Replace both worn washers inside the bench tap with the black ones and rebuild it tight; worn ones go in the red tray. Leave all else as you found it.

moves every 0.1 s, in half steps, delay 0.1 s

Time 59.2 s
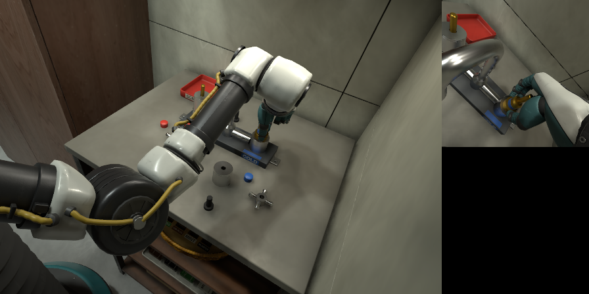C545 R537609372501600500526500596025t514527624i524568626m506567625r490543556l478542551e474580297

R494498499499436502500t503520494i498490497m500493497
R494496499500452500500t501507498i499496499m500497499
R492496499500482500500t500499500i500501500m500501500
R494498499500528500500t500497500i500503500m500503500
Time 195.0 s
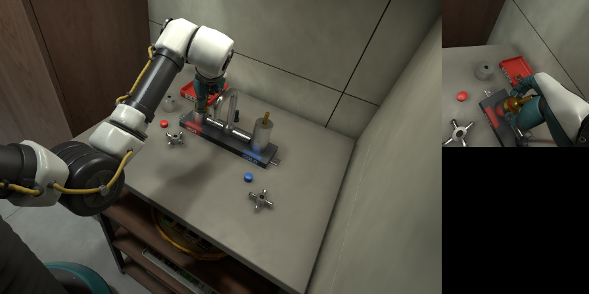C545 R497609395499600500512500599035t516522624i524571625m506572625r491540560l478540555e452591314

R498498499498606499500t499500500r499500502
R497496501498608499500l500500502
R497496501498608499500r500500502
R497496501496606498500r500500502l500500501
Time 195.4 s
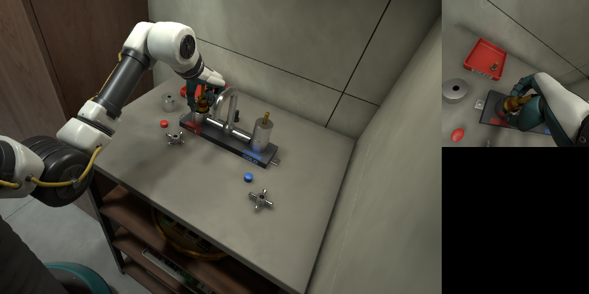C545 R497609395499600501577500564035t515522624i524571625m506572625r490540563l479539559e437594321

R497498501496600498500t500505500i500496500m500495500r500500502
R496496500498568499500
R496496498498532499500i500496500m500495500
Rt500499500i500499500m500500499
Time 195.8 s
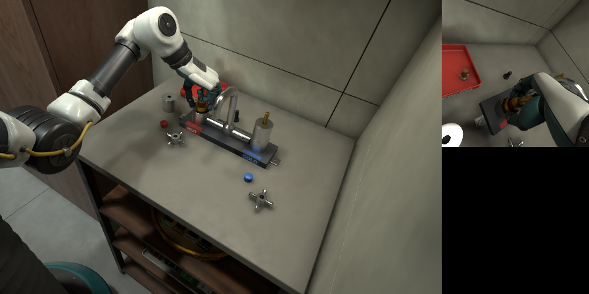C545 R497609396500600501600500504030t515525624i524569625m506570626r490540566l478539560e431588331

Rt501510498i499497499m500495498r500500499l500500499
Rt502521494i498492498m500490496r500500497l501500497
Rt502524492i498489497m500488496
Rt501518495i499491498m500491497r500500497l501501497
